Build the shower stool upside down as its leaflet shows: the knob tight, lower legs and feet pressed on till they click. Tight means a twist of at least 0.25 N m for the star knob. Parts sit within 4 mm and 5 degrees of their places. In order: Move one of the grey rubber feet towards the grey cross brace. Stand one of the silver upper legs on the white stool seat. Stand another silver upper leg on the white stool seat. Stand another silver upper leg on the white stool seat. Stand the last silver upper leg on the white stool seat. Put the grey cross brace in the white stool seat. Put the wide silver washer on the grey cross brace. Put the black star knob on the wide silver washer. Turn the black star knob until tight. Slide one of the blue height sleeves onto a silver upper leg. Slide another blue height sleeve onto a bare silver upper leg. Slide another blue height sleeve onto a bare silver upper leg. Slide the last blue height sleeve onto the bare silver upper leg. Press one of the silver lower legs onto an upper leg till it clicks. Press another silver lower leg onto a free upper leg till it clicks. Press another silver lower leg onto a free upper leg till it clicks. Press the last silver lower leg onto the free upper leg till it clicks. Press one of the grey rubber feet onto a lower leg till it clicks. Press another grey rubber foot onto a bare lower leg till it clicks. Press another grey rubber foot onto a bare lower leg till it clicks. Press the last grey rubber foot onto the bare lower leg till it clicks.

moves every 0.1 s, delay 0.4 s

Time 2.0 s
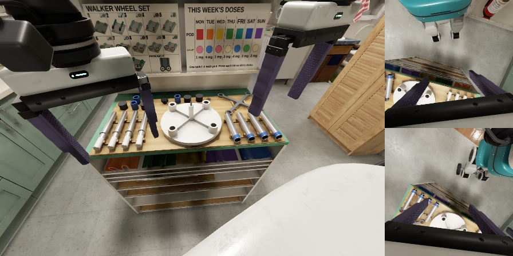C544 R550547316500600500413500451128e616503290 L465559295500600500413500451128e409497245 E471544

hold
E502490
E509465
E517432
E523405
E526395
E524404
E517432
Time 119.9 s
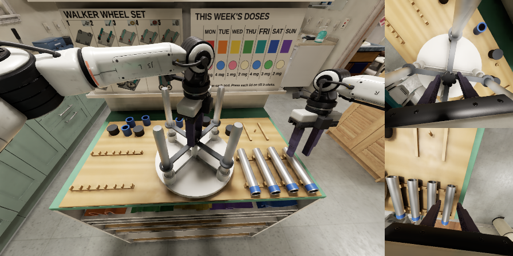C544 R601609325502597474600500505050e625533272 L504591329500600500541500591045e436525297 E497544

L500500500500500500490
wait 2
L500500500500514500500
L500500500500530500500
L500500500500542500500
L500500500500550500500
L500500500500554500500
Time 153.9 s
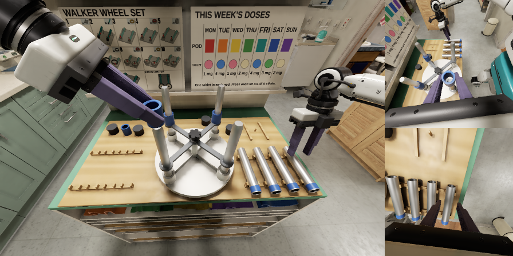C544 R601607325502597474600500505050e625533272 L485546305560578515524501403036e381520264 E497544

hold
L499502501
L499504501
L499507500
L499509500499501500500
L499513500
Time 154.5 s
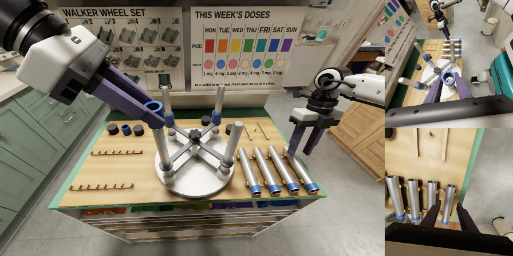C544 R601607325502597474600500505050e625533272 L485546305560578515524500403036e381520264 E497544

L500517500500500500500
L500524500
L500530500
L500533500
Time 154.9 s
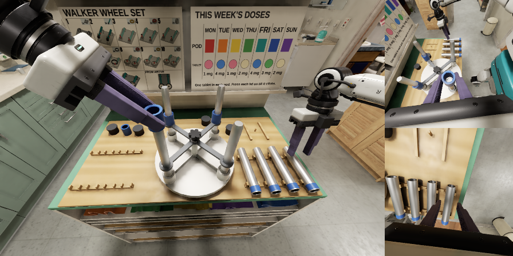C544 R601607325502597474600500505050e625533272 L484550305560578514523500403036e380522264 E497544

L500533500
L500534500
L500534500e496511497
L500533500e498508498
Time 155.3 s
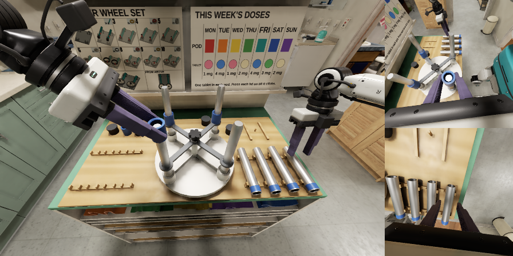C544 R601607325502597474600500505050e625533272 L484562305560578514523500403036e378527263 E497544

L500531500
L500525500
L500517500
L500510500
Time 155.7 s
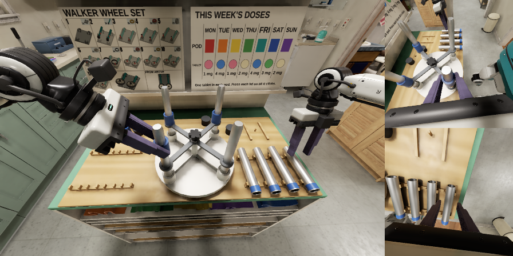C544 R601608325502597474600500505050e625533272 L484577305560578514523500403036e377533262 E497544

L500505500
L500502500
hold
hold
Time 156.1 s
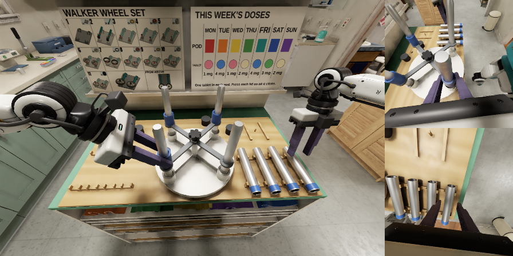C544 R601608325502597474600500505050e625533272 L485586305560578514523500403036e376536262 E497544

L500500500500500500517
hold
hold
hold
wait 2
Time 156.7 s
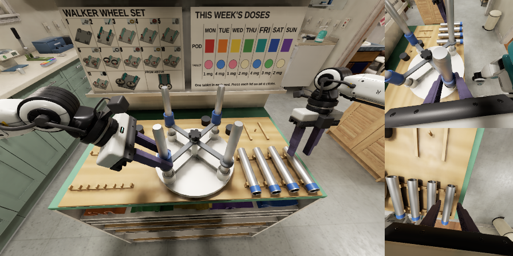C544 R601608325502597474600500505050e625533272 L485587305560578514523500403036e376536262 E497544

L499500500
L498497499
L495493499
L487485498
L480480499
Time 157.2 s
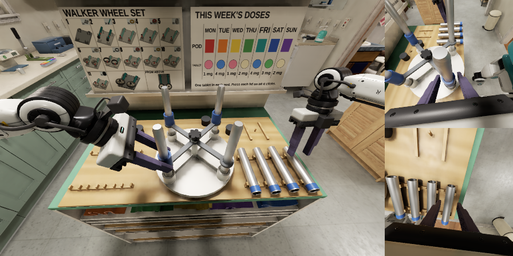C544 R601608325502597474600500505050e625533272 L484587305560578514523500403053e376536262 E497544

L472483505499499501500
L467492514499497502500
L465504524499497502500
L464514531499497503500
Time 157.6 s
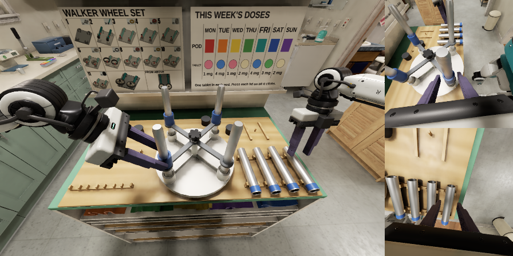C544 R601608325502597474600500505050e625533272 L479582304560578514523500403053e373535257 E497544

L465519534499497503500
L466520536500498502500
Re500501500 L467519536500498502500e503502507
L467519537500497503500
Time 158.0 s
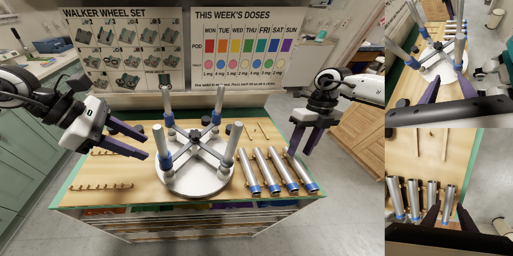C544 R601608325502597474600500505050e625533272 L464582314557580516528499404053e371536252 E497544

L467518538500497503500
L467519537499497502500
L467518538500497502500
L467518538500497503500
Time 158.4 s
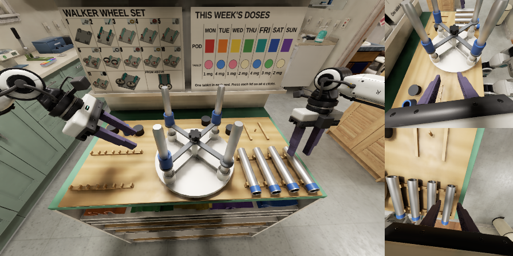C544 R601608325502597474600500505050e625533272 L451590328555582517530499405053e372537254 E497544

L467518538500497503500
L468518536500497503500
L470518534500496503500
L473516530500496503500
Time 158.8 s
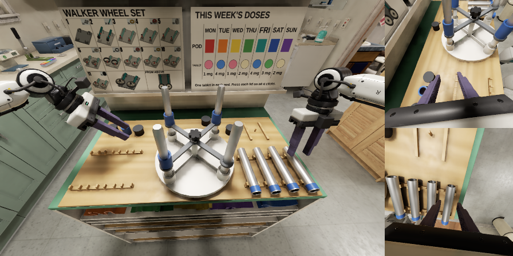C544 R601608325502597474600500505050e625533272 L434599347552584518534499406053e377541263 E497544

L482512521
L491506512501498502500
hold
L499500501
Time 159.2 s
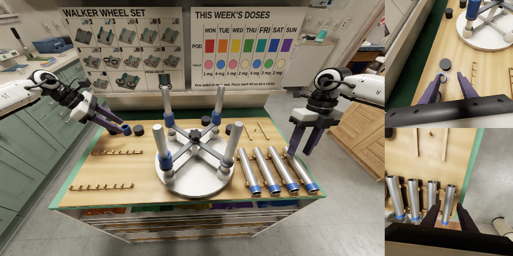C544 R601608325502597474600500505050e625533272 L421606361548586519538499408053e385544273 E497544

hold
hold
hold
L502503501
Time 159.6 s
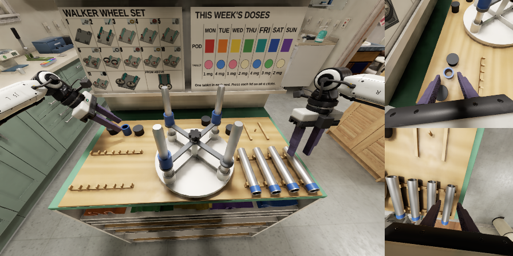C544 R601608325502597474600500505050e625533272 L418608364546586520540500408053e387544275 E497544

L504508502
L508516504
L511521505
L510519505
L508515504500500501460
